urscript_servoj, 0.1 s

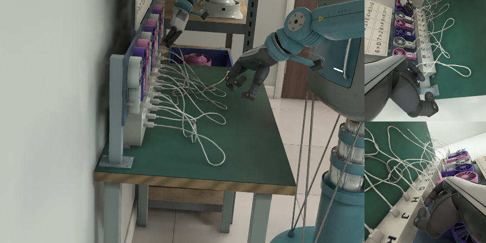R joints 66 84 -79 86 131 -39 -106, 491 -478 134, 45 -15 -88, 31 95 0, 1, tips 21 34 105, 19 56 107, 7 44 66. L joints 113 60 -121 122 60 -29 -8, 498 191 201, 48 12 -87, -22 97 1, 18, tips 17 -24 106, 17 -70 108, 7 -44 75. Torso joints 293. Base. Camera 940 1234 605, -27 -88 -39, -96 27 6
servoj([1.1570, 1.4608, -1.3837, 1.5087, 2.2830, -0.6785, -1.8486]) # right
rq_move(252) # right
set_thumb([0.021, 0.034, 0.105]) # right
set_index([0.019, 0.056, 0.107]) # right
set_middle([0.007, 0.044, 0.066]) # right
servoj([1.9675, 1.0400, -2.1116, 2.1289, 1.0547, -0.5046, -0.1407]) # left
rq_move(208) # left
set_thumb([0.017, -0.024, 0.106]) # left
set_index([0.017, -0.070, 0.108]) # left
set_middle([0.007, -0.044, 0.075]) # left
set_torso([0.293])
set_base([0.000, 0.000, 0.0000])

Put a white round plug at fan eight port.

servoj([1.1585, 1.4910, -1.3806, 1.5529, 2.2700, -0.6742, -1.8242]) # right
rq_move(234) # right
set_thumb([0.019, 0.028, 0.107]) # right
set_index([0.018, 0.063, 0.107]) # right
set_middle([0.007, 0.044, 0.068]) # right
set_base([0.000, 0.000, 0.0001])
